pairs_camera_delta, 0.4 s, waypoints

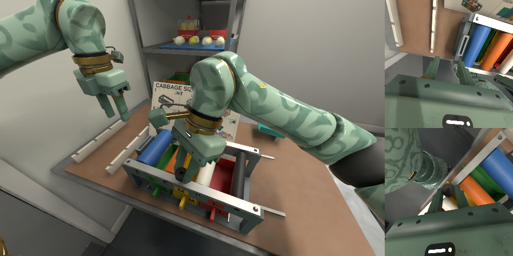R -21 102 299, -30 86 42, -59 -51 63, 29. L -214 -38 367, 0 78 62, 94 22 -27, 44. Base. Head 18 39. Camera 461, 0 -78 -63

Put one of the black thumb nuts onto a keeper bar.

R: position x=+0 y=+9 z=+5 rotation rx=+0.5 ry=+0.5 rz=-0.6 grip=-10 | L: position x=+0 y=+0 z=+0 | base forward=+0 left=+0 turn_left=+0.0
